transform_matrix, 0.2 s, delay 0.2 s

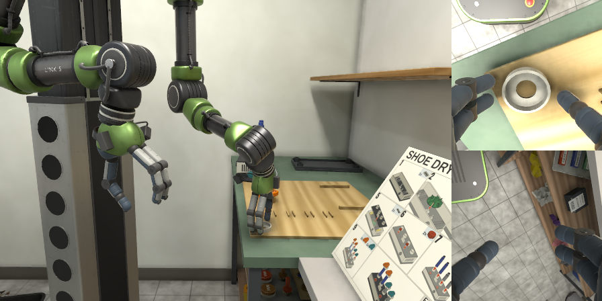R 199 -220 191, 37 0 -93, 93 0 37, 60, tips 0 -39 145, 12 38 146, -12 38 146. L 354 110 31, 0 0 -100, 13 99 0, 67, tips 0 41 145, 12 -42 147, -12 -43 147. Base. Camera 520 -685 396, -32 92 -21, 94 33 1
right matrix: 0.000 0.929 0.371 0.199 1.000 0.000 0.001 -0.220 0.001 0.371 -0.929 0.191; gripper: 0.060; thumb: 0.000 -0.039 0.145; index: 0.012 0.038 0.146; middle: -0.012 0.038 0.146
left matrix: -0.992 0.126 0.000 0.354 0.126 0.992 0.003 0.110 0.000 0.003 -1.000 0.031; gripper: 0.067; thumb: 0.000 0.041 0.145; index: 0.012 -0.042 0.147; middle: -0.012 -0.043 0.147
base: 0.000 0.000 0.000

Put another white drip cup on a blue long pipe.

right matrix: 0.000 0.929 0.371 0.199 1.000 0.000 0.000 -0.220 0.000 0.371 -0.929 0.191; thumb: 0.000 -0.040 0.145; index: 0.012 0.037 0.146; middle: -0.012 0.037 0.146
left matrix: -0.992 0.126 0.000 0.353 0.126 0.992 0.004 0.111 0.000 0.004 -1.000 0.027; gripper: 0.052; thumb: 0.000 0.034 0.145; index: 0.012 -0.034 0.147; middle: -0.012 -0.035 0.147
